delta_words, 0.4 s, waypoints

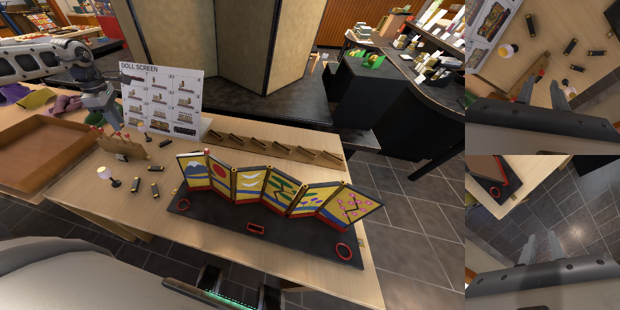R 510 243 139, 0 100 0, 65 0 76, 24. L -395 325 440, 0 100 -1, 25 -1 -97, 32. Base. Head 16 48. Camera 505, 0 74 67, 100 0 0

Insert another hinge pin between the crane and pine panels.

R right 0 open 1 L right 1 down 48 away 2 tipaway 1
